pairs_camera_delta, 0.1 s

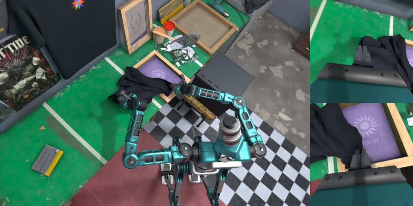R 123 -125 1440, -57 -21 80, 73 -58 36, 6. L -209 -22 1214, -63 -16 76, 64 -66 39, 3. Camera 1319, 14 -40 -91

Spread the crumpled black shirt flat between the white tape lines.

R: position x=-12 y=+14 z=-6 rotation rx=+0.1 ry=-0.2 rz=-0.5 grip=-1 | L: position x=-31 y=+20 z=-33 rotation rx=+1.0 ry=-2.8 rz=-4.7 grip=-3
